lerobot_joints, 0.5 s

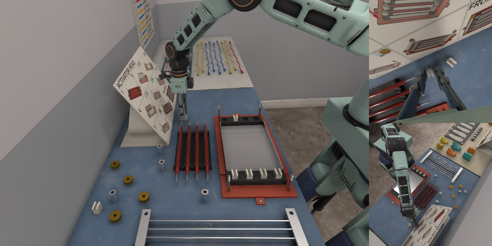R joints 28 63 -16 69 18 50 -37, 527 -368 32, 0 0 -100, -17 -99 0, 27. Torso joints 402. Base. Camera 451 459 564, 8 -82 -57, -100 -4 -8
{"j1.pos": 27.9, "j2.pos": 62.9, "j3.pos": -15.5, "j4.pos": 69.3, "j5.pos": 18.3, "j6.pos": 50.3, "j7.pos": -37.4, "grip.pos": 20, "t1.pos": 402.2, "forward.pos": 0.0, "left.pos": 0.0, "turn_left.pos": 0.0}

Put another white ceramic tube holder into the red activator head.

{"j1.pos": 27.9, "j2.pos": 63.0, "j3.pos": -15.5, "j4.pos": 69.2, "j5.pos": 18.2, "j6.pos": 50.4, "j7.pos": -37.3, "grip.pos": 6, "t1.pos": 402.2, "forward.pos": 0.0, "left.pos": 0.1, "turn_left.pos": 0.0}
